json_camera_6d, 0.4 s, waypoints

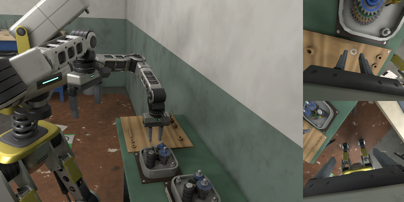R -206 18 761, -5 91 40, -37 36 -86, 110. L 15 168 1070, -5 92 40, -97 4 -23, 33. Base. Camera 621, 5 -91 -40
{"right": {"position": [-0.206, 0.018, 0.761], "rotation": [0.928, 0.195, -0.318, -0.369, 0.356, -0.858], "gripper": 0.110}, "left": {"position": [0.015, 0.168, 1.070], "rotation": [0.225, 0.399, -0.889, -0.973, 0.042, -0.228], "gripper": 0.033}, "base": [0.000, 0.000, 0.000]}

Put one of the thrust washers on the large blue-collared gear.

{"right": {"position": [-0.206, 0.018, 0.761], "rotation": [0.928, 0.194, -0.318, -0.369, 0.356, -0.859], "gripper": 0.110}, "left": {"position": [0.012, 0.192, 1.084], "rotation": [0.225, 0.401, -0.888, -0.973, 0.042, -0.228], "gripper": 0.033}, "base": [0.000, 0.000, 0.000]}
